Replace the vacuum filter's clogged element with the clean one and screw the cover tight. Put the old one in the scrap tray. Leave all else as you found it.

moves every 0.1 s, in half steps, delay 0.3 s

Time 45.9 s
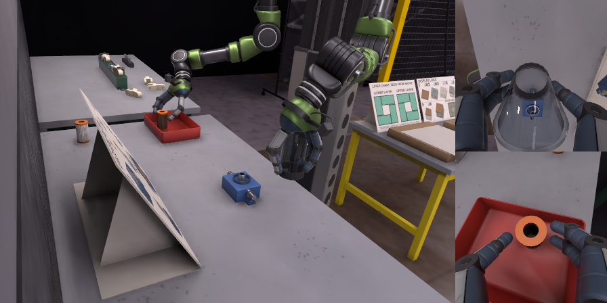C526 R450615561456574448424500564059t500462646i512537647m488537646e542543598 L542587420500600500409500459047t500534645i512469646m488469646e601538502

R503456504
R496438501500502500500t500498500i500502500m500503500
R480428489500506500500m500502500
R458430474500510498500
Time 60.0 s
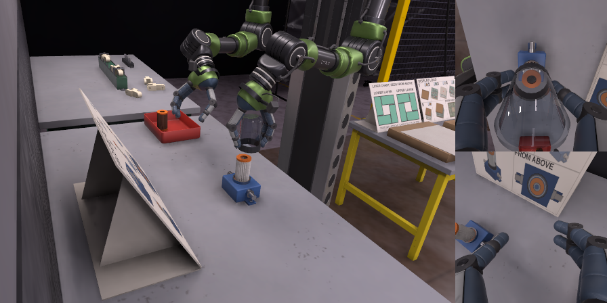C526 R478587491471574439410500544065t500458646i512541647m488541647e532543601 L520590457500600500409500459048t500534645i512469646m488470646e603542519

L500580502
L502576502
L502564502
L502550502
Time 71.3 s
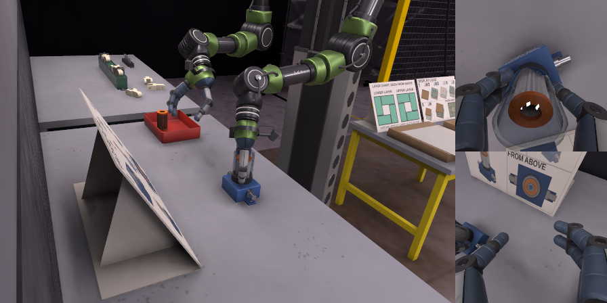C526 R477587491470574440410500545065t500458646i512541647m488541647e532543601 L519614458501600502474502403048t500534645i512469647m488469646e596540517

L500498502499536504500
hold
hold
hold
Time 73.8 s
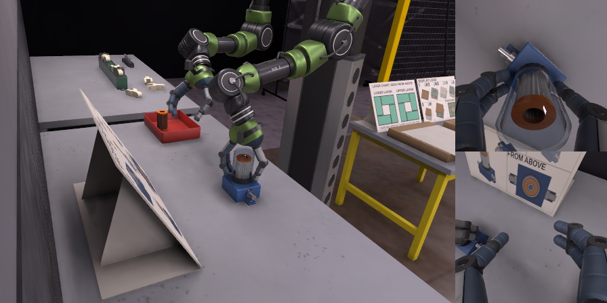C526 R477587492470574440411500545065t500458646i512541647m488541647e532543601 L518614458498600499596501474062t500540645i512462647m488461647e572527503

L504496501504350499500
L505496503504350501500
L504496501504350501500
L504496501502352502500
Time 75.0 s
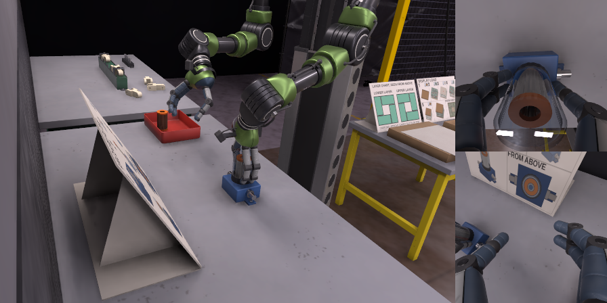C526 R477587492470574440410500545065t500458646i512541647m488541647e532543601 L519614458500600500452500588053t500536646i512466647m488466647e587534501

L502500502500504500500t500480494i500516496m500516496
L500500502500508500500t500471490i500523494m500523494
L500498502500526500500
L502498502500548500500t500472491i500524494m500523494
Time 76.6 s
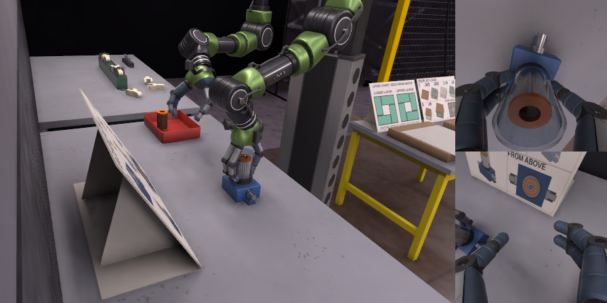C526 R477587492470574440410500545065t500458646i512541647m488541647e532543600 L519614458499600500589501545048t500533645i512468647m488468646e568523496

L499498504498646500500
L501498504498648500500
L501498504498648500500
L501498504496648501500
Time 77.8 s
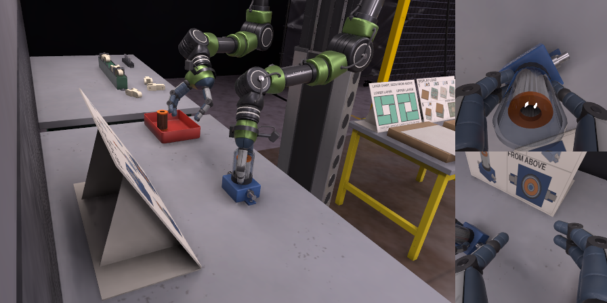C526 R477587491470574440410500545065t500458646i512541647m488541647e532543601 L519614458501600501458502409048t500534645i512468647m488469646e598541518

hold
hold
hold
hold
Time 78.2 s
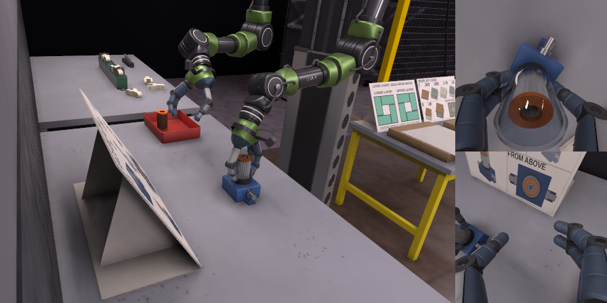C526 R477587492470574440411500545065t500458646i512541647m488541647e532543601 L519614458501600500434500425048t500534645i512468647m488469646e601541519

L501498504500504502500t500477494i500518496m500517496
Lt500491499i500507499m500507499
L501498504500506502500t500501500i500499500m500499500
L503498504500502500500t500502500i500498500m500498500
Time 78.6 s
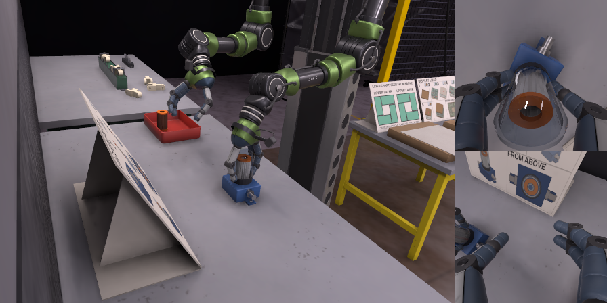C526 R477587492470574440411500545065t500458646i512541647m488541647e532543601 L519614458500600500433500426048t500534645i512468647m488469646e601541519

L502498502500482500500t500503500i500497500m500497500
L502498502500456500500t500503500i500496500m500496500
L500498502500420500500t500504500i500495500m500495500
L500498502500390500500t500504500
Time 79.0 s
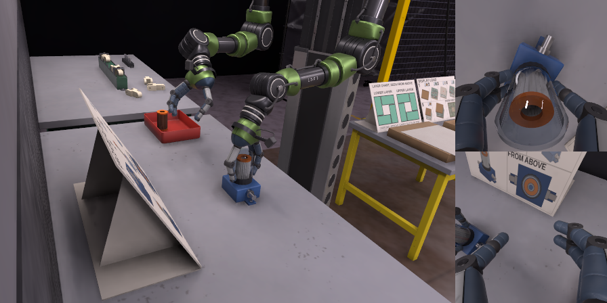C526 R477587492470574440411500545065t500458646i512541647m488541647e532543601 L519614458500600500433500425054t500537645i512466647m488467647e601541519

L500498500498370500500t500502500m500497500
L500498498498358500500t500500501
L500496498498354498500t500499500
L500496498498352498500t500499500
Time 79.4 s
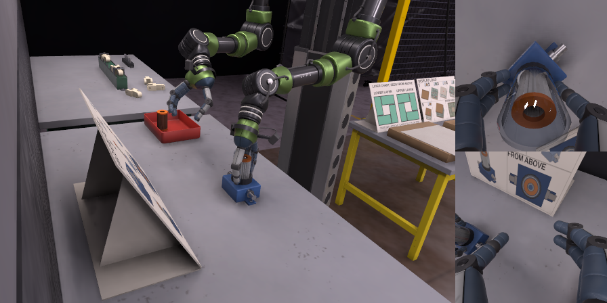C526 R477587492470574440411500545065t500458646i512541647m488541647e532543601 L519614459500600502488501401062t500541645i512461647m488462647e596540518

L500496498498352498500
L500496500500352498500
L502496500500352498500
L504494501501352496500
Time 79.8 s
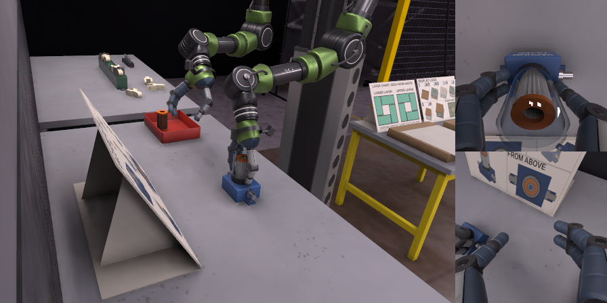C526 R477587492470574440411500545065t500458646i512541647m488541647e532543600 L519614458498600500563501423062t500540645i512461647m488461647e584535512

L504494501502352498500
L504494501504352497500
L504496501504352499500
L504496501504350499500
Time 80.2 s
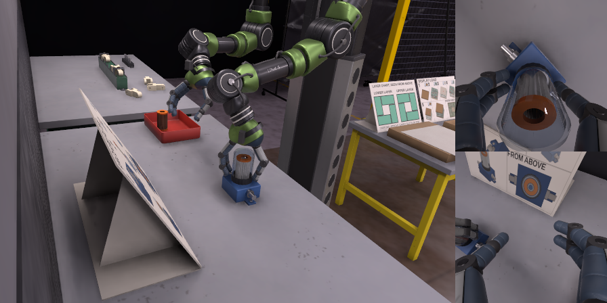C526 R477587492470574440411500545065t500458646i512541647m488541647e532543601 L518614458498600499598501483062t500540645i512461647m488461647e572527503

L504496501504350499500
L504496501504352499500
L504496501504352499500
L504496501502352502500
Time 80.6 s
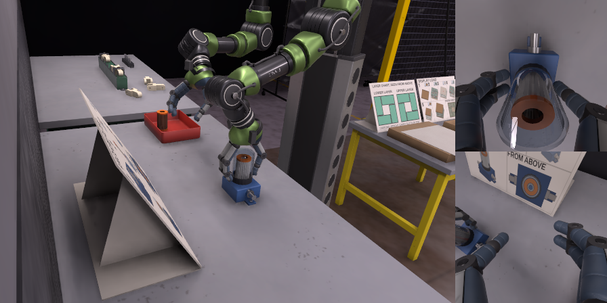C526 R477587492470574440411500545065t500458646i512541647m488541647e532543601 L518614458499600498580502560062t500540645i512461647m488461647e569522495

L505498503502352502500
L503498504502352502500
L503498504503350504500
L503498504503350504500
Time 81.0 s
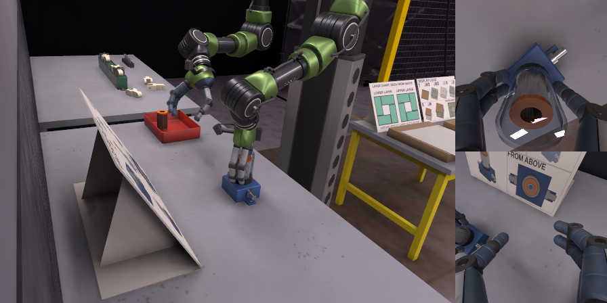C526 R477587492470574440410500545065t500458646i512541647m488541647e532543601 L519614458501600499502501600062t500540645i512461647m488461647e577527495

L503496504501350504500
L503496504501354504500t500497500i500503500m500503500
L501496504501372504500t500495500i500505500m500505500
L501496504501398504500t500495500
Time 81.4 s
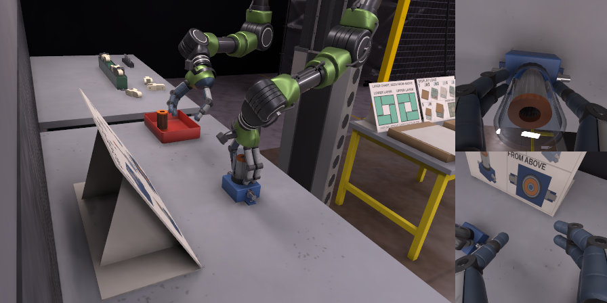C526 R477587492470574440410500545065t500458646i512541647m488541647e532543601 L519614458501600500428501570062t500540645i512461647m488461647e590535503

L500498502499434504500t500495500i500505500m500505500
L500498500498468502500t500499500i500505500m500505500
Li500501500m500505500
L500498500498500500500t500491499i500507499m500506499
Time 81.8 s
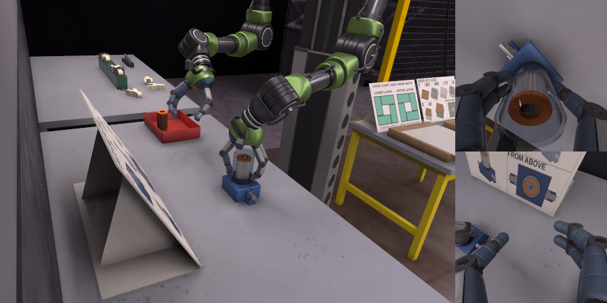C526 R477587492470574440411500545065t500458646i512541647m488541647e532543601 L519614458500600501403500526053t500536645i512466647m488466647e597539511

L500498500498504500500t500479495i500515497m500514497
L500498500500508500500t500470490i500523494m500521494
L500498500500524500500m500521494
L502498500500546500500t500471490i500524493m500523494
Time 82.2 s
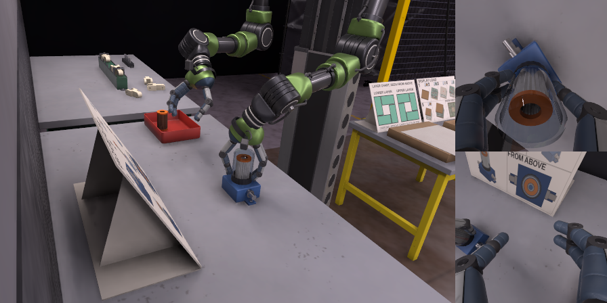C526 R477587492470574440411500545065t500458646i512541647m488541647e532543600 L519614458500600500403500522049t500534645i512467647m488468647e598540512

L502498500500578500500t500472491
L502498500500606502500
L502498498500624502500
L500498498500634502500
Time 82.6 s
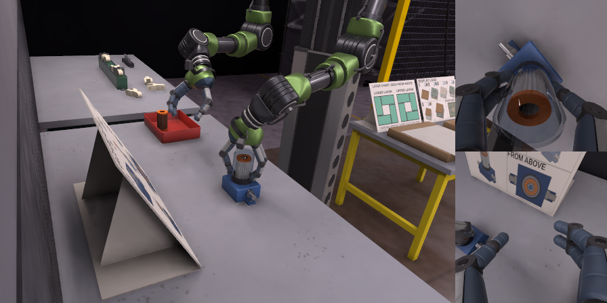C526 R477587492470574440411500545065t500458646i512541647m488541647e532543601 L519614458501600500409501542048t500533645i512467647m488468646e596539509

L500498498502638500500
L500498498502640500500
L498498500502640500500
L498498500502638500500
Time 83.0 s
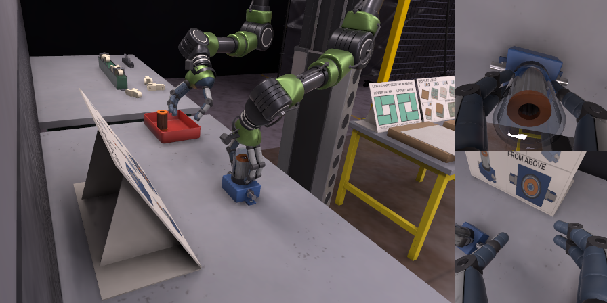C526 R477587492470574440411500545065t500458646i512541647m488541647e532543600 L519614458500600499465501594048t500533645i512467647m488468646e587533500

L498498500502638500500
L498498502502640500500
L496498503502640498500
L496498503500640498500
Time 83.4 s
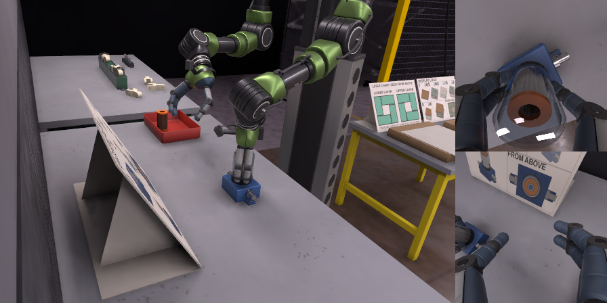C526 R477587492470574440411500545065t500458646i512541647m488541647e532543600 L519614458499600499539501592048t500533645i512468647m488469646e575526494

L497498505500640498500
L497498505500640498500
L499498506500640498500
L499498506500640498500
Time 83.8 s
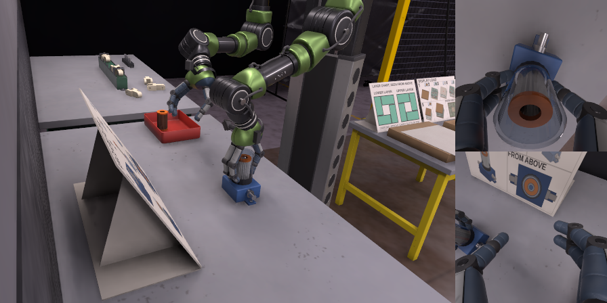C526 R477587492470574440410500545065t500458646i512541647m488541647e532543600 L519614458499600499587501549048t500533645i512468646m488469646e568522495

L499498506500640498500
L499498506500640498500
L501498506498640498500
L501498508498638498500
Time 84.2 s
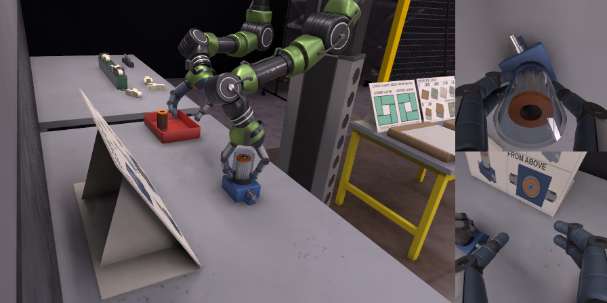C526 R477587491470574440410500545065t500458646i512541647m488541647e532543601 L519614457499600500594501467048t500534645i512468646m488469646e572528503

L503498506498616498500
L503498506498590498500
L503498506498570500500
L503498506498560500500
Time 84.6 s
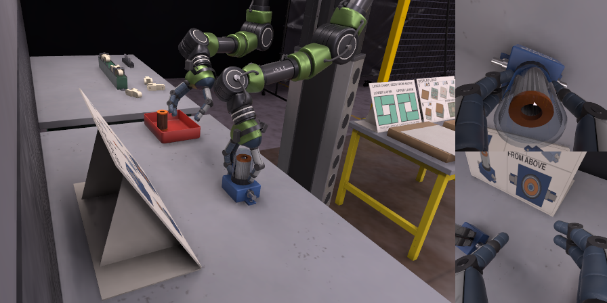C526 R477587492470574440411500545065t500458646i512541647m488541647e532543601 L519614458500600500551501414048t500534645i512468646m488469646e583535511

L503498506498556500500
L503496506500552500500
L505496503500538500500
L505498503500524500500
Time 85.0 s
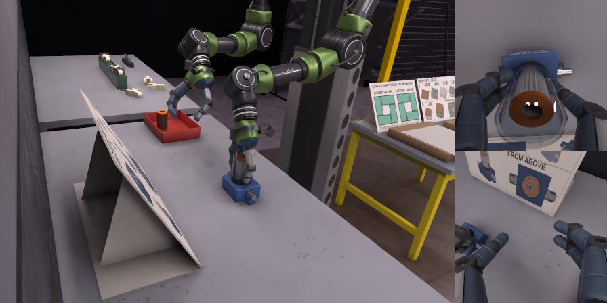C526 R477587492470574440411500545065t500458646i512541647m488541647e532543601 L519614458500600500521500402048t500534645i512468646m488469646e589538515

hold
hold
hold
hold
